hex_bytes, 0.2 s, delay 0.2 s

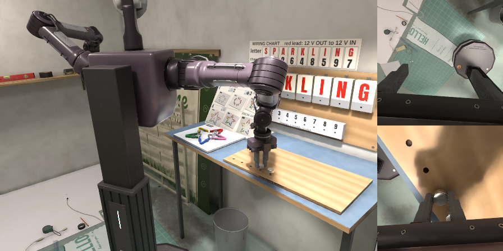R 276 528 954, 0 100 0, 97 0 25, 26. L -530 240 1438, 0 100 0, 92 0 -40, 110. Base. Camera 571, -2 33 94, 100 5 0

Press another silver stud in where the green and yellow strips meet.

8077FC743800800800FFF800800800800800800000800800800
